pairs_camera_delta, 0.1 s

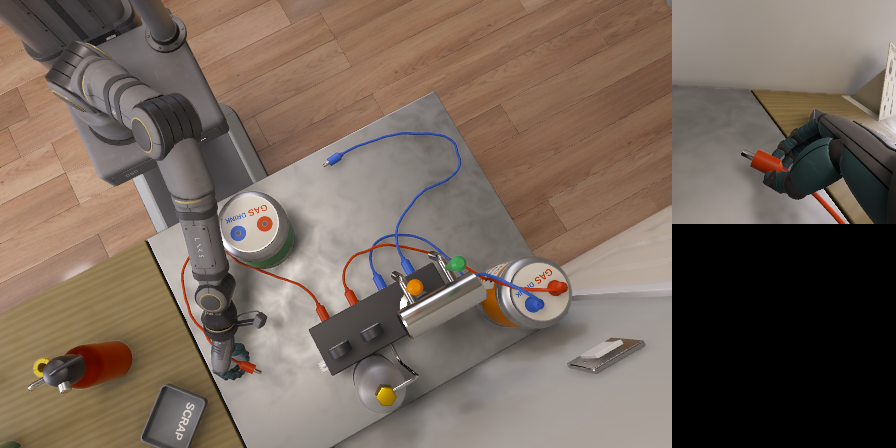R -196 294 1071, 33 41 85, -45 86 -24, 12, tips 13 25 104, 18 51 105, 4 48 105. Base. Camera 1146, 0 -17 -99

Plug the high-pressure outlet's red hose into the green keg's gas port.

position x=-13 y=-29 z=-47 rotation rx=+1.7 ry=-10.5 rz=-1.3 grip=-12 thumb thumb_x=+1 thumb_y=+11 thumb_z=-3 index index_x=-1 index_y=-8 index_z=-3 middle middle_x=+0 middle_y=-4 middle_z=-2 | base forward=+0 left=+0 turn_left=+0.0
